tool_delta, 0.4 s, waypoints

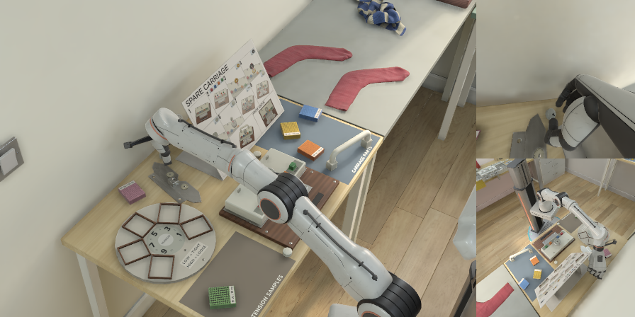R -215 1369 1429, 10 99 11, -25 -8 96, 18, tips 24 39 155, 24 95 157, 9 62 105, -14 57 94, -30 55 84. Base. Camera 1391, 1 70 72, 100 -1 0

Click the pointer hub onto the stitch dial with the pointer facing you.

R503505520503504496501t500500500i500500500m499500500r500500500l500500500 B500500500
